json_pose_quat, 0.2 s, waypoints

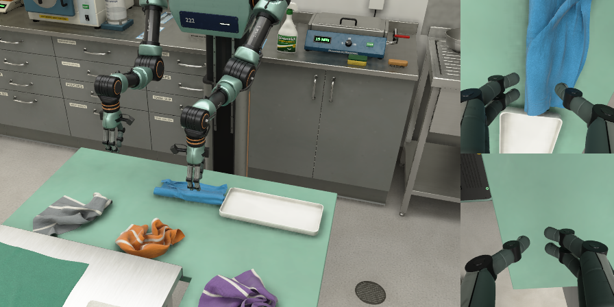R 521 -218 948, 1 0 -100, 100 0 1, 18, tips 0 -18 146, 12 17 146, -12 17 146. L 603 121 927, 0 0 -100, -99 -10 0, 45, tips 0 32 145, 12 -31 147, -12 -31 146. Base. Camera 1811 597 1884, -80 -24 -55, -30 96 1
{"right": {"position": [0.521, -0.218, 0.948], "rotation": [0.001, 0.708, 0.706, 0.002], "gripper": 0.018, "thumb": [0.000, -0.018, 0.146], "index": [0.012, 0.017, 0.146], "middle": [-0.012, 0.017, 0.146]}, "left": {"position": [0.603, 0.121, 0.927], "rotation": [0.000, -0.743, 0.670, 0.001], "gripper": 0.045, "thumb": [0.000, 0.032, 0.145], "index": [0.012, -0.031, 0.147], "middle": [-0.012, -0.031, 0.146]}, "base": [0.000, 0.000, 0.000]}

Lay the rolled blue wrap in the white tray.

{"right": {"position": [0.521, -0.217, 0.947], "thumb": [0.000, -0.019, 0.145]}, "left": {"position": [0.604, 0.120, 0.924], "gripper": 0.046, "thumb": [0.000, 0.031, 0.145], "middle": [-0.012, -0.030, 0.146]}}
